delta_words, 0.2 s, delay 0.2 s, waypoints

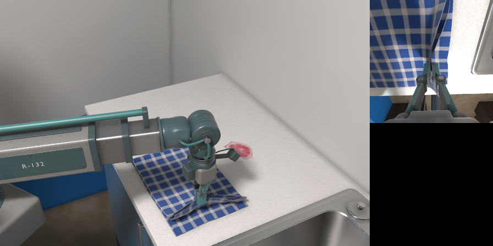R 46 762 732, 0 100 0, 44 0 -90, 3. Base. Camera 1726, 0 58 82, 100 -1 0

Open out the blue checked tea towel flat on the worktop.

R left 20 up 70 away 40 tipaway 0 open 3 B500500500
